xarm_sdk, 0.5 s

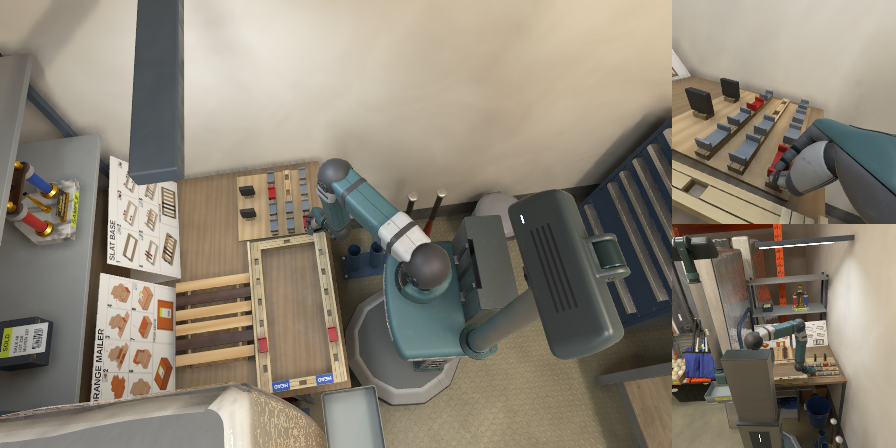R 389 -365 44, 52 5 -85, 4 -100 -4, 0, tips 15 37 124, 17 53 125, 7 43 68. Base. Camera 265 345 1640, 1 -41 -91, -100 5 -3
arm.set_servo_cartesian([388.6, -365.3, 43.6, -177.4, -31.3, 0.8])
arm.set_gripper_position(0)
arm.move_thumb(15.4, 37.5, 124.4)
arm.move_index(16.6, 53.4, 124.9)
arm.move_middle(6.5, 43.4, 68.3)
base.move(0.0, 0.0, 0.0)

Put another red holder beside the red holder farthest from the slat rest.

arm.set_servo_cartesian([387.0, -356.5, 71.0, -176.4, -31.0, 0.3])
arm.set_gripper_position(3)
arm.move_thumb(15.3, 41.8, 123.3)
arm.move_index(16.5, 50.8, 124.0)
arm.move_middle(6.5, 44.1, 67.3)
